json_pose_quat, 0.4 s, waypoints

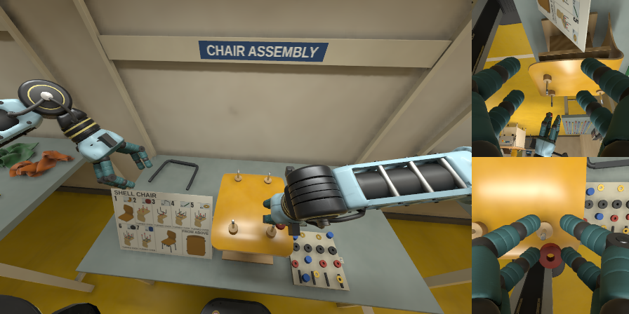R 342 -96 1095, 31 -1 -95, 0 -100 1, 17, tips 19 -17 131, 19 17 131, -19 18 131, -19 -18 131. L 389 308 1169, -7 -45 -89, 99 -16 0, 55, tips 19 36 131, 19 -35 131, -19 -35 131, -19 36 131. Base. Camera 135 9 1504, 72 6 -70, 8 -100 0
{"right": {"position": [0.342, -0.096, 1.095], "rotation": [0.004, 0.988, 0.000, 0.156], "gripper": 0.017, "thumb": [0.019, -0.017, 0.131], "index": [0.019, 0.017, 0.131], "middle": [-0.019, 0.018, 0.131], "ring": [-0.019, -0.018, 0.131]}, "left": {"position": [0.389, 0.308, 1.169], "rotation": [0.150, 0.739, 0.632, -0.178], "gripper": 0.055, "thumb": [0.019, 0.036, 0.131], "index": [0.019, -0.035, 0.131], "middle": [-0.019, -0.035, 0.131], "ring": [-0.019, 0.036, 0.131]}, "base": [0.000, 0.000, 0.000]}

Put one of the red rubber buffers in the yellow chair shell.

{"right": {"position": [0.337, -0.086, 1.094], "rotation": [0.000, 0.988, 0.000, 0.155], "middle": [-0.019, 0.008, 0.128], "ring": [-0.019, -0.008, 0.128]}, "left": {"position": [0.388, 0.307, 1.170], "index": [0.019, -0.036, 0.131], "middle": [-0.019, -0.036, 0.131]}}
